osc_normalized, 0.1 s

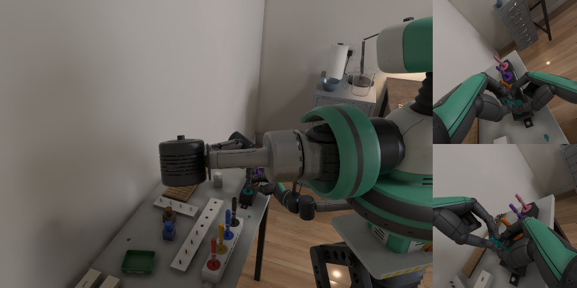R 409 234 73, 44 87 -21, 89 -45 1, 7, tips 16 35 124, 24 56 125, 8 57 125, -10 43 56, -22 42 51. L 408 239 110, -2 0 -100, -87 49 2, 3, tips 16 -38 124, 24 -55 126, 7 -55 125, -10 -41 58, -22 -40 53. Base. Camera -469 573 840, 82 -20 -54, -24 -97 0

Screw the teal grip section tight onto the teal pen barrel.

[0.000, 0.000, 0.000, 0.000, 0.000, 0.000, 1.00, 0.000, 0.000, 0.000, 0.000, 0.000, 0.000, 0.000, 0.000, 0.000, 0.000, 0.000, 0.000, 0.000, 0.000, 0.000, 0.004, 0.006, -0.002, -0.006, 0.004, -0.194, 1.00, 0.000, 0.000, 0.000, 0.000, 0.000, 0.000, 0.000, 0.000, 0.000, 0.000, 0.000, 0.000, 0.000, 0.000, 0.000, 0.000, 0.000, 0.000]
